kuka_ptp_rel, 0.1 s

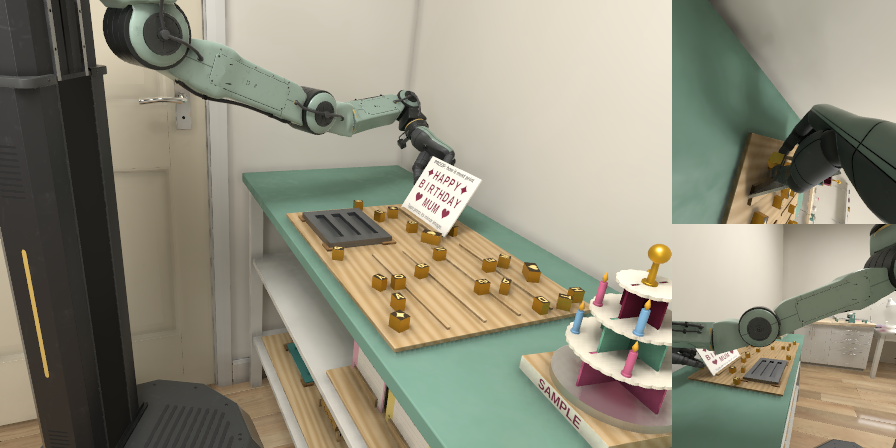R joints -47 62 33 -54 -106 30, 644 349 60, -22 -71 -67, 97 -21 -9, 7, tips 19 37 148, 21 74 150, 8 53 79, -13 50 71. Torso joints 494. Base. Camera 465 -904 452, -4 93 -38, 100 7 6

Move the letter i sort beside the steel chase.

PTP_REL {A1 -0.73, A2 1.17, A3 -0.27, A4 0.35, A5 0.83, A6 0.05}
GRIP(0.0)
SET_middle({middle_x 0.0, middle_y 1.1, middle_z -1.3})
SET_ring({ring_x 0.0, ring_y 0.8, ring_z -1.6})
